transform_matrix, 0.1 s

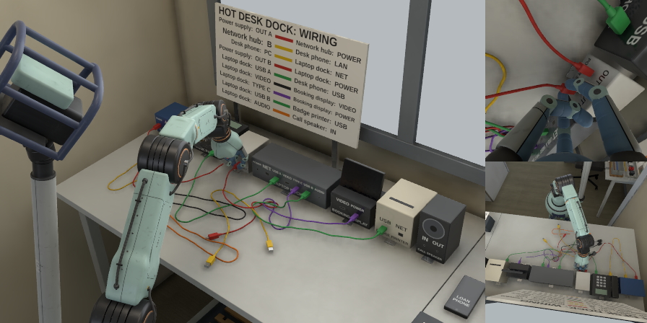R 635 243 45, 36 4 -93, 93 -2 36, 18, tips 0 29 102, 11 0 147, -12 1 147. Base. Camera -497 -860 1179, 59 56 -58, 65 -76 -7
matrix: 0.006 0.933 0.361 0.635 0.999 -0.022 0.042 0.243 0.048 0.360 -0.932 0.045; gripper: 0.018; thumb: 0.000 0.029 0.102; index: 0.011 0.000 0.147; middle: -0.012 0.001 0.147
base: 0.000 0.000 0.000

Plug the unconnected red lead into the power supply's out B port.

matrix: 0.005 0.931 0.365 0.636 0.997 0.024 -0.074 0.245 -0.078 0.364 -0.928 0.045; gripper: 0.015; thumb: 0.000 0.029 0.103; index: -0.009 0.000 0.138; middle: 0.009 0.000 0.137
